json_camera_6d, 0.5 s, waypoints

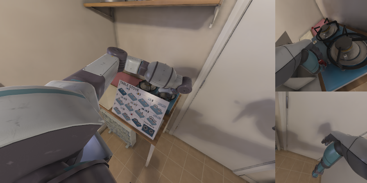R 651 220 416, 0 74 67, 71 -47 52, 119, tips 21 -14 152, 30 130 154, 6 130 154. L 207 70 778, -4 76 65, 77 43 -46, 22, tips 22 -37 153, 30 -79 154, 5 -81 154. Base. Head 45 42. Camera 688, 0 -74 -67
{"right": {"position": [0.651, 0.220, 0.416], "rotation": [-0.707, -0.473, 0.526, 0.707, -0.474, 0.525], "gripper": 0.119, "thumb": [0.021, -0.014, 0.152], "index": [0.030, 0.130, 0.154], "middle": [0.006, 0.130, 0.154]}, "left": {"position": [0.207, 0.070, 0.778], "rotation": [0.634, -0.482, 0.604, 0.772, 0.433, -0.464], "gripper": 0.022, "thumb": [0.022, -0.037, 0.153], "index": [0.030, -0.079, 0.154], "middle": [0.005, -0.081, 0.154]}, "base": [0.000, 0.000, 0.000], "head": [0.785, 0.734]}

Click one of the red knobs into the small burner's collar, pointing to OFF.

{"right": {"position": [0.650, 0.220, 0.416], "rotation": [-0.707, -0.473, 0.526, 0.708, -0.474, 0.524], "gripper": 0.119, "thumb": [0.021, -0.014, 0.152], "index": [0.030, 0.130, 0.154], "middle": [0.006, 0.130, 0.155]}, "left": {"position": [0.206, 0.077, 0.784], "rotation": [0.635, -0.483, 0.603, 0.771, 0.434, -0.466], "gripper": 0.007, "thumb": [0.024, -0.056, 0.148], "index": [0.030, -0.068, 0.151], "middle": [0.006, -0.073, 0.151]}, "base": [0.000, 0.000, 0.000], "head": [0.785, 0.734]}
